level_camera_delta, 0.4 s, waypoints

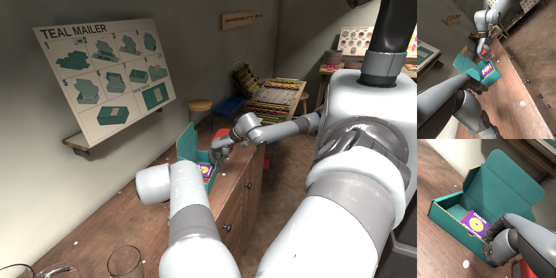R 20 571 803, -9 100 3, -96 -9 25, 0, tips 17 43 121, 24 56 123, 6 57 123, -13 57 120. L -110 494 480, -13 99 10, -17 7 -98, 96, tips 17 12 122, 28 -100 125, 6 -105 125, -18 -106 121. Base. Camera 626, -2 49 87, 100 4 0

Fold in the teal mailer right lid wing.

R498500439500512499500t504522489i499485493m500495498r500497499 L500500500t500500500i500496498m500500500r500501500 B500500500
